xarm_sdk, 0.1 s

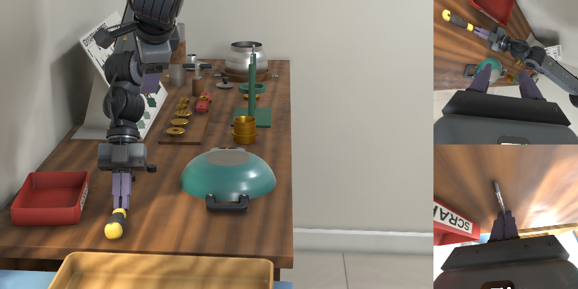R 417 63 19, 27 47 -84, -87 50 0, 6. L 388 146 312, -15 -65 -74, -17 -73 67, 60. Base. Camera 904 1323 643, -46 -82 -35, -87 49 -1
right.set_servo_cartesian([416.6, 62.9, 19.4, 180.0, 33.1, -119.9])
right.set_gripper_position(50)
left.set_servo_cartesian([388.0, 146.1, 311.6, 138.1, -0.1, -12.8])
left.set_gripper_position(543)
base.move(0.0, 0.0, 0.0)

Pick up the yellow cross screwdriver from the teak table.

right.set_servo_cartesian([416.8, 62.7, 19.4, 180.0, 33.1, -119.9])
right.set_gripper_position(1)
left.set_servo_cartesian([388.1, 146.1, 311.6, 138.1, -0.1, -12.8])
base.move(-0.2, 0.2, 0.0)
